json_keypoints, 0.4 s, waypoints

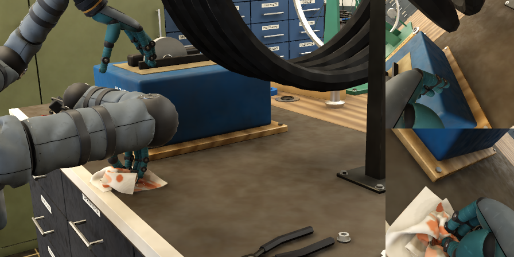R 392 162 15, 2 1 -100, 93 37 2, 0, tips 17 49 121, 24 58 126, 5 53 124, -12 49 122, -28 51 110. L 455 254 238, 0 0 -100, -100 0 0, 96, tips 15 12 123, 21 -106 124, 4 -106 125, -13 -107 122, -28 -104 102. Camera 15 -897 420, 44 86 -27, 88 -47 -5
{"right": {"points": [389.0, 160.4, 135.2, 382.2, 158.3, 15.0, 400.8, 165.7, 15.5], "thumb": [16.8, 49.0, 120.6], "index": [24.3, 57.6, 125.8], "middle": [4.8, 52.9, 124.3], "ring": [-12.4, 49.1, 122.0], "little": [-27.5, 51.1, 109.7]}, "left": {"points": [454.9, 253.8, 357.7, 396.7, 253.8, 237.8, 512.7, 253.9, 237.6], "thumb": [15.0, 12.0, 123.1], "index": [21.1, -105.7, 124.2], "middle": [4.0, -106.2, 125.3], "ring": [-12.6, -106.9, 121.5], "little": [-28.1, -104.4, 102.2]}}

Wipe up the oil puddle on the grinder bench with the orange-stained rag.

{"right": {"points": [410.2, 218.5, 133.5, 401.2, 214.6, 13.5, 419.7, 222.1, 13.6], "thumb": [21.1, 77.7, 102.3], "index": [19.0, 33.3, 114.4], "middle": [5.1, 42.5, 118.9], "ring": [-12.4, 49.0, 122.0], "little": [-27.4, 52.0, 109.7]}, "left": {"points": [454.8, 254.0, 357.4, 396.8, 254.0, 237.5, 512.8, 254.2, 237.4]}}
